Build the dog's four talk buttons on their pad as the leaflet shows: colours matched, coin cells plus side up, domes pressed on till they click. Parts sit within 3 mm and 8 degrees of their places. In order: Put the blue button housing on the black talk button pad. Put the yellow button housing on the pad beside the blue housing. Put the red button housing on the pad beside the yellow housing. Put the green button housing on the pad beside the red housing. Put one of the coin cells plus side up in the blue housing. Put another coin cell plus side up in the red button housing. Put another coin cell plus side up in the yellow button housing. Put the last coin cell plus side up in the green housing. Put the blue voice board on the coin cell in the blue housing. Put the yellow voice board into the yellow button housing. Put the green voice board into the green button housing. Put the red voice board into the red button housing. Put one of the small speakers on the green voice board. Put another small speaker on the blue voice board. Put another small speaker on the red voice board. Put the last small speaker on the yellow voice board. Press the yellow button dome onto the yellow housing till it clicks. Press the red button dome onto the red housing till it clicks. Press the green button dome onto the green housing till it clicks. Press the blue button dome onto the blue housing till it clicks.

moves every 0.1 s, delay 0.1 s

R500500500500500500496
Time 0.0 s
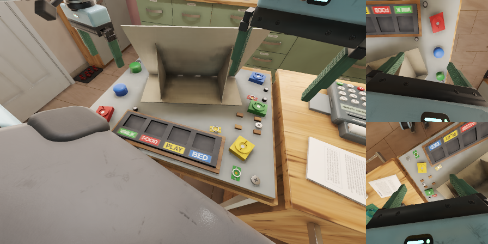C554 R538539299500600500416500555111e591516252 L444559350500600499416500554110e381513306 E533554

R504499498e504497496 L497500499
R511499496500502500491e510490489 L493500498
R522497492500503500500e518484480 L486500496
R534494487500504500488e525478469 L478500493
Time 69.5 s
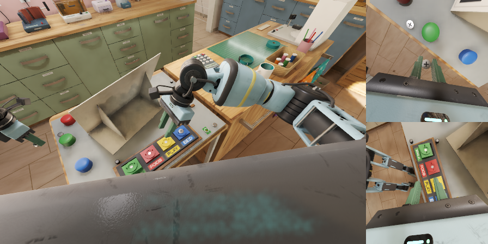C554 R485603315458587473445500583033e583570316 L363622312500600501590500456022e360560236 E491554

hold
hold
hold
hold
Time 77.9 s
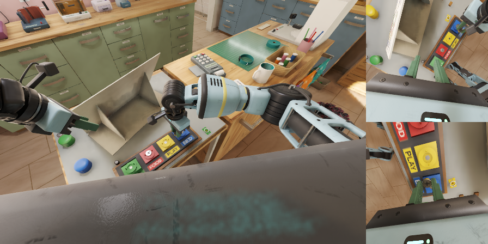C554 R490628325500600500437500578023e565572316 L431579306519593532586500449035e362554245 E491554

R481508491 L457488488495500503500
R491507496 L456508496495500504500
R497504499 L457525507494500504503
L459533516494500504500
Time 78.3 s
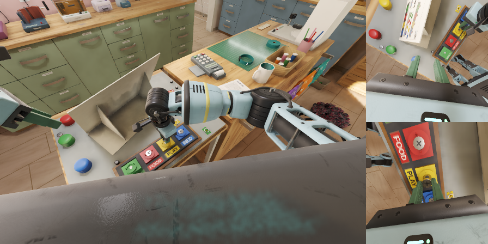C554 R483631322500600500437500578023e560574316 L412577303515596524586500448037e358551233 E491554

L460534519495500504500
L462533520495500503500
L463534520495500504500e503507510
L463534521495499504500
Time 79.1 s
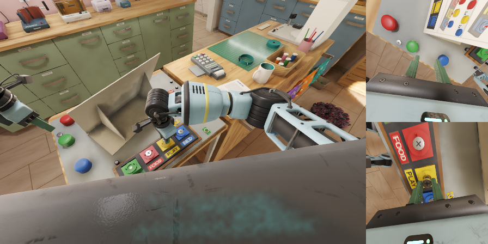C554 R483631322500600500437500577023e560574315 L378607320505600507586499449038e362560242 E491554

L463534522496500504500
L465534522497500503500
L467535521498500503500
L473533518499500502500
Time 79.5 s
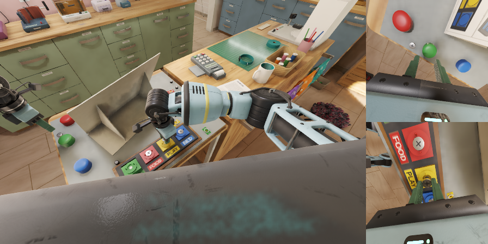C554 R483631322500600500437500577023e560574315 L362622329502600500586499449038e368565253 E491554

L480530514
L489523509
L495516505
L499509502
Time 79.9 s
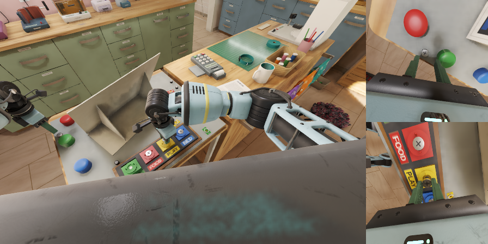C554 R483631322500600500437500577023e560574315 L354634333501600499586499448038e373568260 E491554

hold
hold
hold
hold
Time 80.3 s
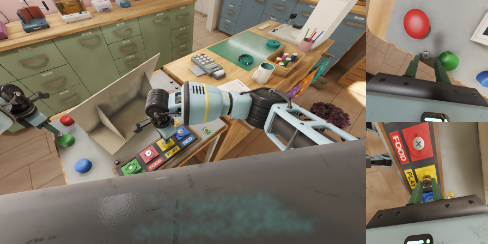C554 R483631322500600500437500577023e560574315 L354635334500600500586500448038e373569260 E491554

hold
R500503500
R499507500
R499509500
R500509500
R500508500
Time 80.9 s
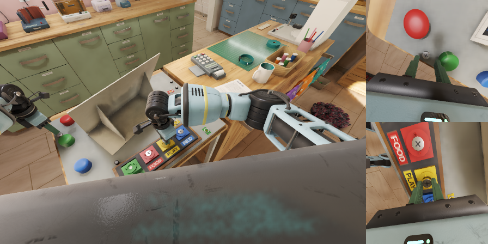C554 R483634322500600500437500577023e559575314 L354635334500600500586500448038e373569260 E491554

R500506500
R500503500
hold
R500501500
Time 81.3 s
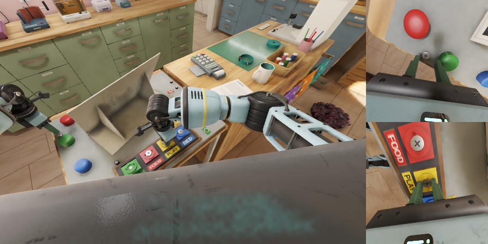C554 R483637322500600500437500577023e559576314 L354635334500600500586500448038e373569260 E491554

hold
hold
L499505500
L498511500
L498515500
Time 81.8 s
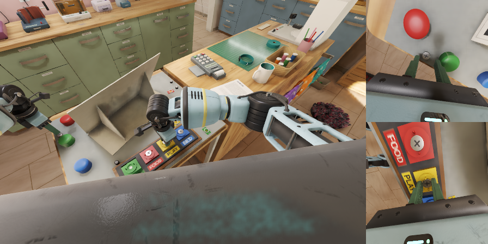C554 R483637322500600500437500577023e559576314 L354638334500600500586500448038e373570260 E491554

L498517500
L499515500
L500512500
L500507500
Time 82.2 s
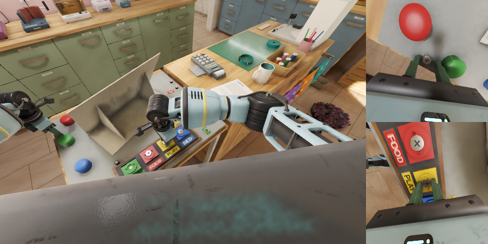C554 R483637322500600500437500577023e559576314 L354644334500600500586500448038e375572262 E491554

L500504500
hold
hold
R500500500500500500510 L500500500500500500479
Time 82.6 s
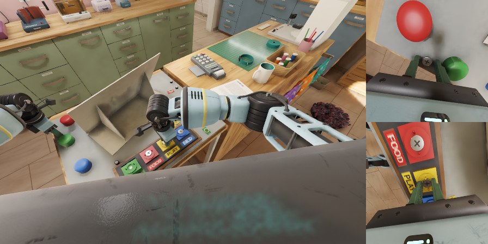C554 R483637322500600500437500577023e559576314 L354645334500600500586500448038e376572262 E491554

hold
hold
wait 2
L500499500500500500492
hold
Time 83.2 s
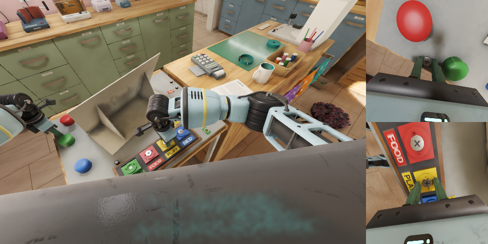C554 R483637322500600500437500577033e559576314 L354645334500600500586500448023e376572262 E491554

hold
hold
R502495501500501500500 L500493500
R505490503500503500500 L500483499
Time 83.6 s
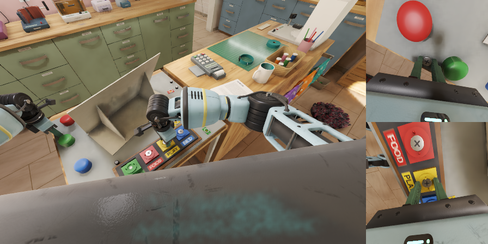C554 R483636322500600500437500578033e560576314 L354644334500600500586500448022e375572262 E491554

R516487508500507500500 L501471493
R527489514500511500503 L503465484
R536491519500514500500 L506471468
R541493520500515500500 L510483455
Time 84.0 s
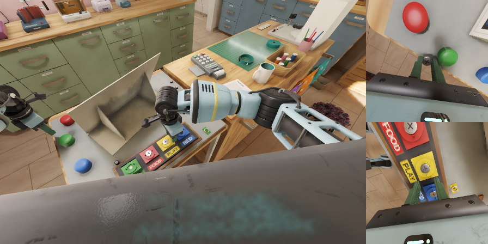C554 R494631328500600500450500587036e570573315 L355631326499600500586501448022e367567250 E491554

R544494521500516500500 L518493452
R544494522499516500500 L527498454
R544495523499516500500 L536501459
R543495523500516499503 L541501464
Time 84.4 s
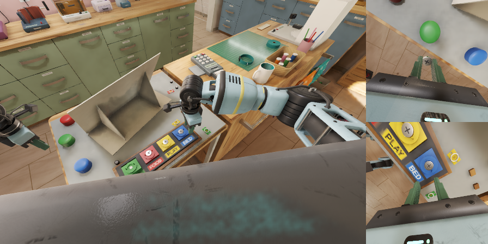C554 R513628337499600500473500596036e587571313 L366629307499600500586501449022e359561231 E491554

R543495522500516499500 L544501467
R543495522500516500500 L546501469
R544495522500516500500 L548501471
R544495522500516500500 L548501473
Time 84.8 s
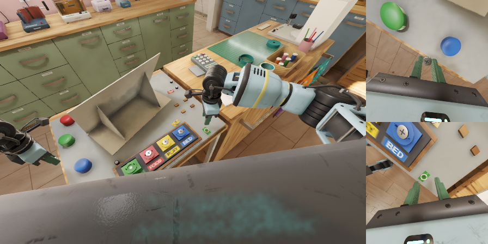C554 R533626347500600500497500600039e600568309 L386629293500600500586500449022e358557223 E491554

R542494523500516500500 L548501474
R540495522500515499500 L549501475
R535496518500512499500 L550501479
R528497514500510500500 L552501484e506518520
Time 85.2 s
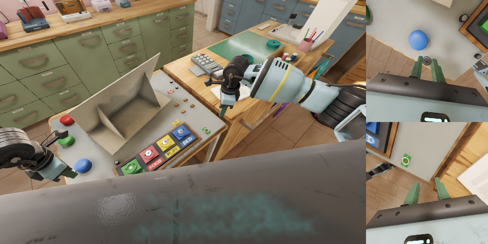C554 R550624356500600500519500598039e608565305 L408629282500600500586500449022e359560224 E491554

R520497510500507500500 L553500491
R512498507500505500500 L553499500
R505500503 L551500511
R501500501 L548499521
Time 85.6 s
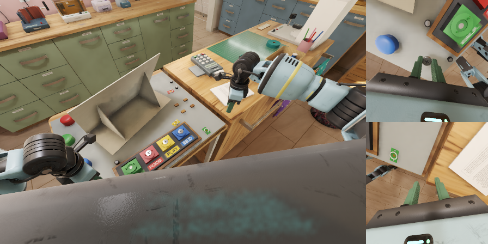C554 R556623359500600499527501596039e610565304 L431629282500600500586500449022e366574241 E491554

L543500526
R500500500 L538502525
L528506520
L517508513
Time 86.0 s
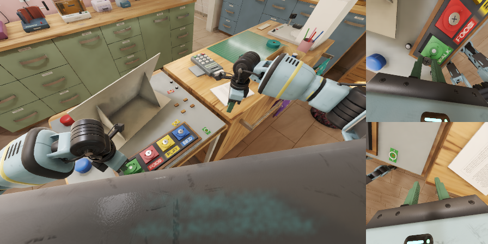C554 R556623359500600500527500596039e610564304 L447630293499600500586500448022e379584258 E491554

L508507506
L502504501
hold
hold
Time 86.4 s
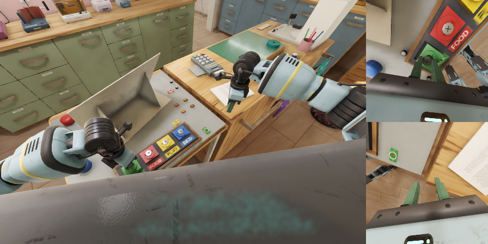C554 R556623359500600500527500596039e610564304 L449632294500600500586500448022e381586259 E491554

L500500500
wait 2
R494500496500501500500 L498495499
R486500491501502501508 L494490497
R474501484501504502500 L481489491
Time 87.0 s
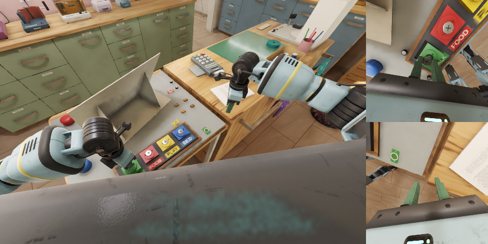C554 R553623358499600500529500596046e610565304 L448630293500600500586500448022e380584258 E491554

R465501478501506503508 L467492485
R458501474501507504500 L458496480
R454501471501508504507 L454498478
R454502470501508504500 L454499477
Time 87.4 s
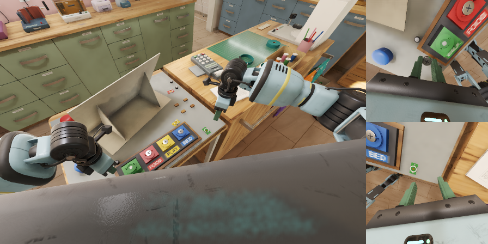C554 R536624347494600502539500592061e605569306 L431628285500600500586500448022e367575243 E491554

R454501471502507504507 L455499478
R454501471502507504500 L460499481
R454502471502508504507 L468500485
R454502471502508505500 L478500490
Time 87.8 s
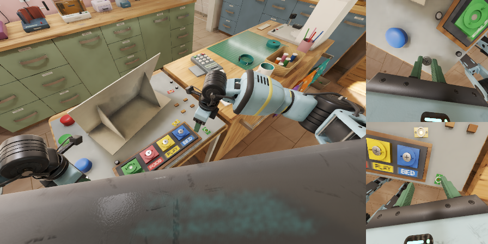C554 R515624334489599507549499587075e595574309 L414627277500600500586500448022e359561224 E491554

R454501472502507504500 L486499494
R455501472502507504500 L493500497
R454501471502508504500e463511505
R454501471502508504500 L500500500
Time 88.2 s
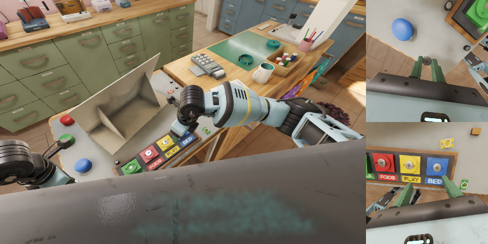C554 R495625321484598512559500581075e580580311 L410627275500600500586500449022e358557220 E491554

R454501472503508504500
R454501472503508503500
R455501471503507503500
R454501472503507504500
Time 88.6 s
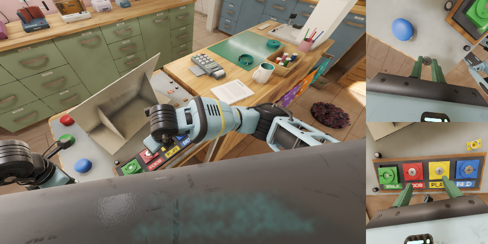C554 R474625308481596518568500573075e560585310 L410627275500600500586500449022e358557220 E491554

R455502472503507503500
R458502474503507503500
R462504477503506503500
R472507482502505502500
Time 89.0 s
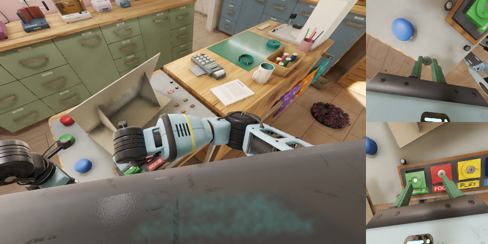C554 R456627297479595525576500565075e540588304 L410627275500600500586500449022e358557220 E491554

R483509488501503502500
R492507495
R498504499
R500502500500500500500
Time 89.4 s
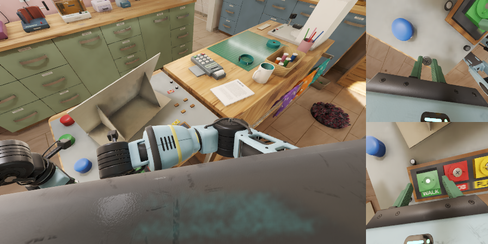C554 R451629294478594526578500563075e536589301 L410627275500600500586500449022e358557220 E491554

hold
hold
hold
hold
R499504501500501500500
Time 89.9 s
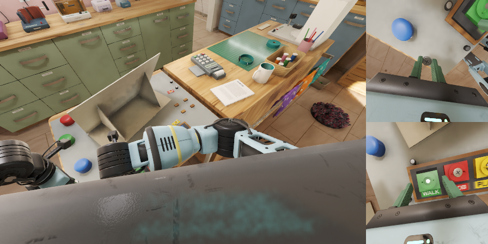C554 R451630294478594526578500563075e536589301 L410627275500600500586500449022e358557220 E491554

R499509503
R499514503
R499516502
R499513501
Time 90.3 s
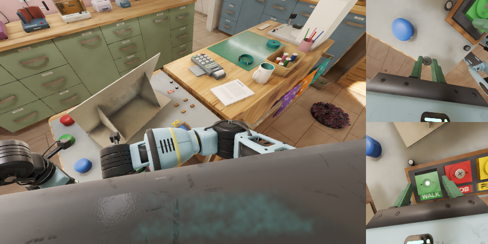C554 R450635295479594527578500562075e536591300 L410627275500600500586500449022e358557220 E491554

R500510500
R500507500
hold
R500501500
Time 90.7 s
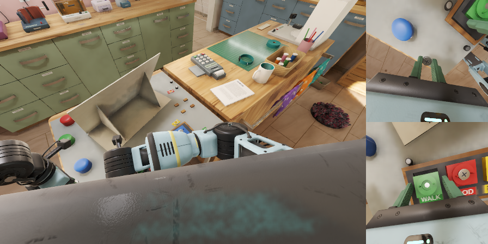C554 R450638295479594527578500562075e536592299 L410627275500600500586500449022e358557220 E491554

R500500500500500500482
R500500500
hold
hold
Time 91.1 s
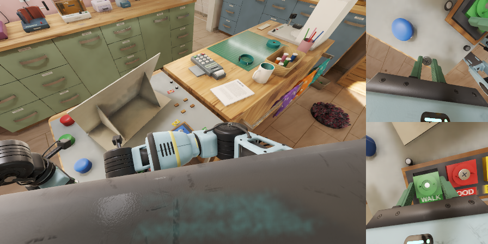C554 R450638295479594527578500562063e536592299 L410627275500600500586500449022e358557220 E491554

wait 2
R499497501503500502490
R498493502507500505500
R498491503509500507500
R498491504509499508500e506494507
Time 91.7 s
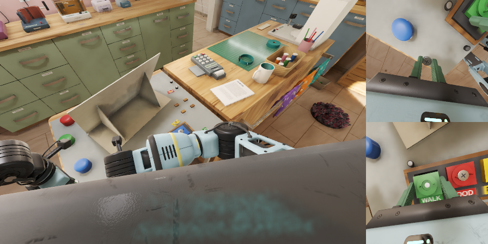C554 R449636296473590535578500562063e538592300 L410627275500600500586500449022e358557220 E491554

R498494503e503489509
R499496501e499490507
R499498500500500500500e498495503
Re499498501
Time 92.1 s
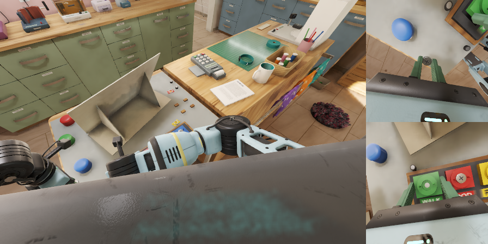C554 R449634297469587539578500563063e538588303 L410627275500600500586500449022e358557220 E491554

hold
hold
hold
R500503500500501500500
R500506500
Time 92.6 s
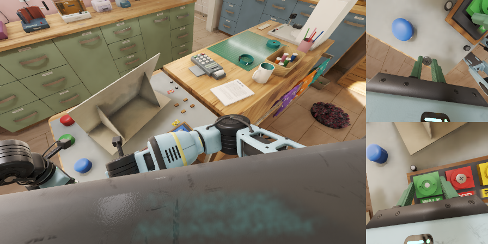C554 R449634297469587539578500563063e538588303 L410627275500600500586500449022e358557220 E491554

R500507500
R500507500
R500507500
R500506500
